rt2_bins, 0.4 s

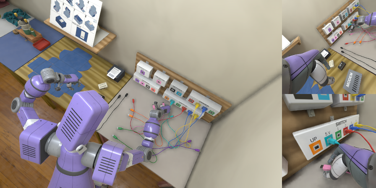R 658 -424 17, 67 19 -72, 28 -96 0, 16, tips 15 25 125, 15 68 125, 6 44 74, -10 40 66. L 458 220 263, 0 -1 -100, -82 57 -1, 15, tips 15 -25 124, 15 -68 125, 6 -43 75, -10 -40 67. Base. Camera -33 -281 1251, 51 5 -86, 27 -96 10

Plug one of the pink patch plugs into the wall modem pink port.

0 128 129 125 128 128 128 215 128 130 128 128 128 128 128 128 128 128 128 128 128 128 128 128 128 128 213 128 128 128 128 128 128 128 128 128 128 128 128 128 128 128
